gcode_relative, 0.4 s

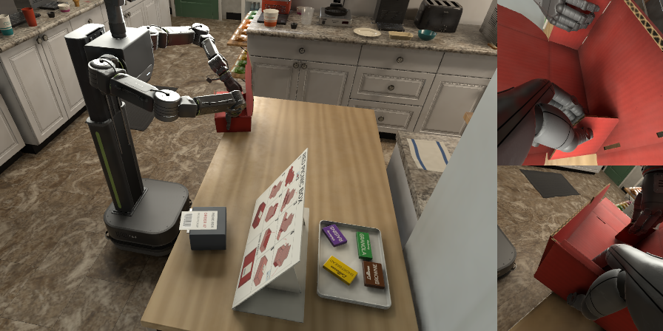R 528 -39 908, -8 -9 -99, -30 95 -6, 3, tips 13 32 103, 18 48 105, 3 48 102, -11 48 101, -23 48 91. L 522 182 932, 33 26 -91, -63 78 -1, 0, tips 13 -33 104, 20 -43 104, 7 -42 105, -9 -36 47, -18 -35 42. Base. Camera 847 -1320 1757, -13 76 -63, 98 19 3

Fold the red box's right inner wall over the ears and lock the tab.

T1 G91 G1 X-0.2 Y-0.6 Z-2.5 A-1.8 B-0.6 C0.5 S0.0
T1 M100 (thumb) 0.3 1.0 -1.0
T2 G91 G1 X0.0 Y0.3 Z-0.1
T2 M100 (middle) -0.4 -1.0 0.7
